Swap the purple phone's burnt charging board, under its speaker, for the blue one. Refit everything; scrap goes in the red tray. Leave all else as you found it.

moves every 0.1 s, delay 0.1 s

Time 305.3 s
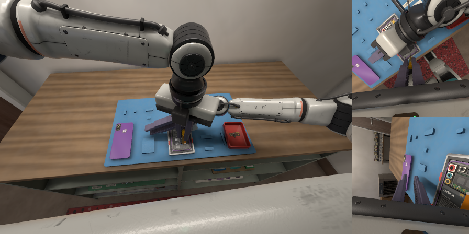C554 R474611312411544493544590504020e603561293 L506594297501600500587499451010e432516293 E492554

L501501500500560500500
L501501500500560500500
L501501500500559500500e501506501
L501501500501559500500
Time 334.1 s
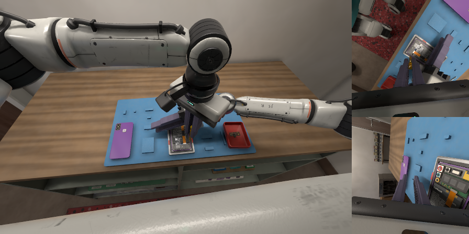C554 R480611315411544493544590504020e606562290 L512594300500600500434500576010e437525295 E492554

L500501500500512500500
hold
hold
L500497500
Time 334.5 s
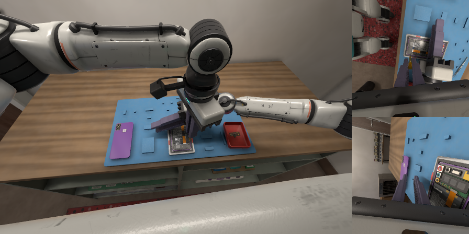C554 R480611315411544493544590504020e606562290 L512594300500600500461500592010e438527295 E492554

L499493500
L499493501e499491499
Le501495500
L500499501
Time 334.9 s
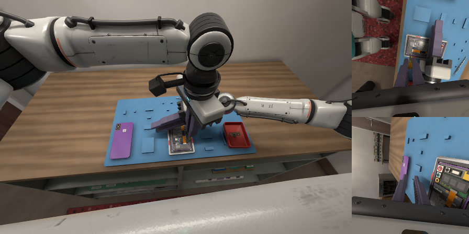C555 R480611315411544493544590504020e606562290 L512592300500600500460500592010e437525295 E492554

hold
hold
hold
L500500500500476500500
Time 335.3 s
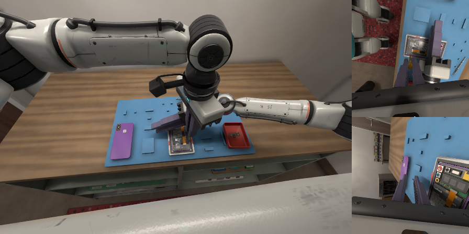C555 R480612315410544493544590504020e606562290 L512593300500600500460500592010e437526295 E492554

L500500500500452500500e500495499
L500500500500444500500
L500499500500443500500
L500500500500443500500e500493499
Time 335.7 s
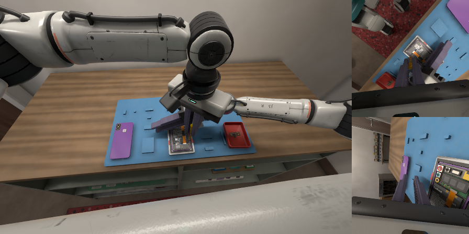C555 R480611315411544493544590504020e606562290 L512592300500600500412500547010e437523295 E492554

L500500500500447500500
L500500500500467500500
L500500500500488500500
hold
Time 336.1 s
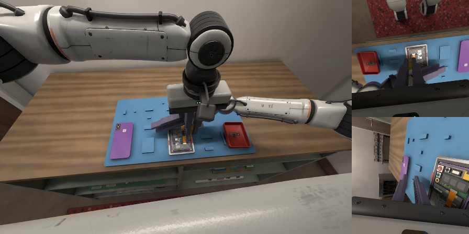C555 R480611315410544493544590504020e606562290 L512592300500600500401500487010e437521294 E492554

L500500500
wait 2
L500500500500478500500
L500500500500455500500e501493499
L500501500499447500500
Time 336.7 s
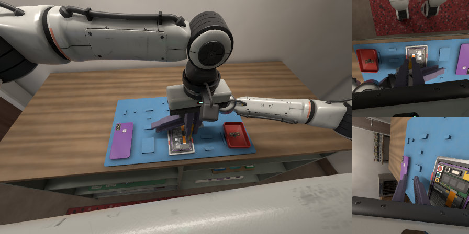C555 R480611315411544493544590504020e606562290 L512592300500600500404500473010e437521294 E492554

L501501500499446500500
L500500500500446500500e502494499
L500500500500446500500
L500501499500446500500e501491498
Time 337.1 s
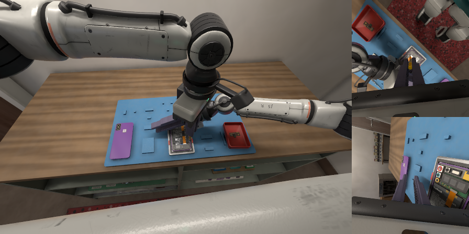C555 R480611315410544493544590504020e606562290 L512592300500600500453500412010e438519294 E492554

L500501500500446500500
L500500500500446500500
L500500500499446500500e502491498
L500500500499446500500
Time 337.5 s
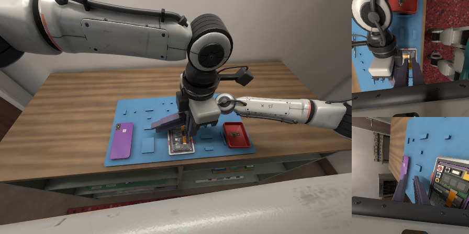C555 R480611315410544493544590504020e606562290 L512592300500600500542500409010e438514293 E492554

L500501500500446500500
L500501500500446500500e502489497
L500501500500446500500
L500500500500446500500
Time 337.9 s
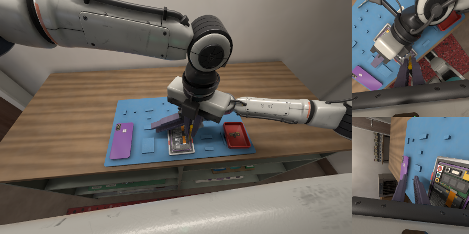C555 R480611315411544493544590504020e606562290 L512593300500600500591500459010e439511292 E492554

L500500500500446500500e503489496
L500500500500446500500
L500501500500446500500e504487495
L500501500500446499500
